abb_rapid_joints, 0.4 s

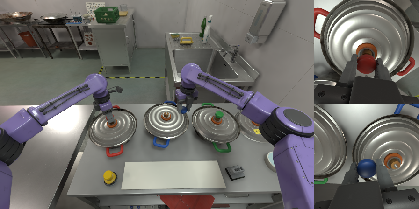R joints 91 29 91 71 -53 -112 -113, 605 -157 182, 0 0 -100, -21 98 0, 38. L joints 86 39 93 78 -57 -110 -166, 593 223 153, 0 0 -100, 87 50 0, 38. Torso joints 761. Base. Camera 132 -3 681, 72 -3 -70, -4 -100 0
T_ROB_R: MoveAbsJ [90.7,28.7,91.3,71.0,-53.2,-112.4,-113.2], vmax, fine, tool0;
T_ROB_R: g_MoveTo 38.2;
T_ROB_L: MoveAbsJ [86.1,39.4,93.4,77.8,-57.4,-110.0,-166.2], vmax, fine, tool0;
T_ROB_L: g_MoveTo 38.3;
Set_torso [761.5];
Set_base [0.0,0.0,0.0];

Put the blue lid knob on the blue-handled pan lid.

T_ROB_R: MoveAbsJ [86.5,11.4,97.5,53.2,-59.1,-114.2,-149.1], vmax, fine, tool0;
T_ROB_R: g_MoveTo 0.0;
T_ROB_L: MoveAbsJ [86.0,39.4,93.4,77.9,-57.7,-109.7,-166.3], vmax, fine, tool0;
T_ROB_L: g_MoveTo 0.0;
Set_torso [764.1];
